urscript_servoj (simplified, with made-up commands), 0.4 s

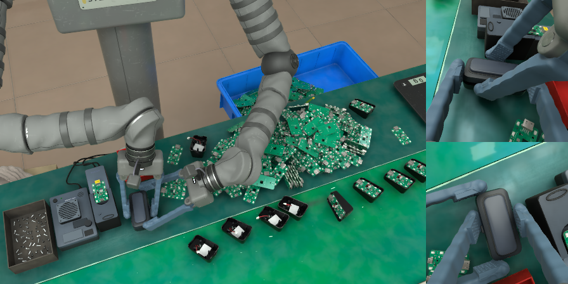R joints 59 19 -88 106 79 -122 -48, 482 -40 30, 37 -16 -92, -12 -99 12, 47. L joints 26 28 -44 89 -102 67 -91, 477 -21 35, -1 -91 -42, -100 1 0, 91. Camera 940 1 940, -55 16 -82, 24 97 3
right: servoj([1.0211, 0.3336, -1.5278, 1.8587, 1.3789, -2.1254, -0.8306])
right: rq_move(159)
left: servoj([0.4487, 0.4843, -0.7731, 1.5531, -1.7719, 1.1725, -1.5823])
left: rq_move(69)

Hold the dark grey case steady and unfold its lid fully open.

right: servoj([0.9750, 0.4403, -1.4552, 1.9471, 1.2678, -1.9285, -0.9248])
right: rq_move(136)
left: servoj([0.4443, 0.4841, -0.7805, 1.5387, -1.7851, 1.1662, -1.5862])
left: rq_move(72)
